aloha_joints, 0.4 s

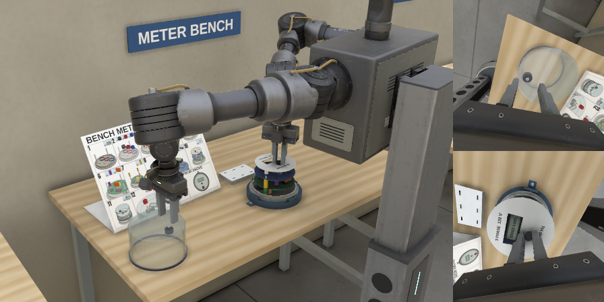R joints 93 -6 -111 119 -69 -7 103, 333 -2 139, -1 1 -100, -95 -33 1, 16. L joints 107 78 -127 126 -71 -9 44, 335 474 148, 0 0 -100, 100 -2 0, 40. Torso joints 855. Base. Camera -556 1222 893, 61 -66 -43, -73 -68 1
[1.862, 1.358, -2.216, 2.193, -1.238, -0.158, 0.765, 0.36, 1.624, -0.099, -1.944, 2.072, -1.199, -0.128, 1.803, 0.15, 0.855, 0.000, 0.000, 0.000]

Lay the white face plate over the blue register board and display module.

[1.862, 1.358, -2.216, 2.192, -1.238, -0.158, 0.764, 0.36, 1.589, -0.103, -1.969, 2.043, -1.190, -0.159, 1.778, 0.00, 0.855, 0.000, 0.000, 0.000]
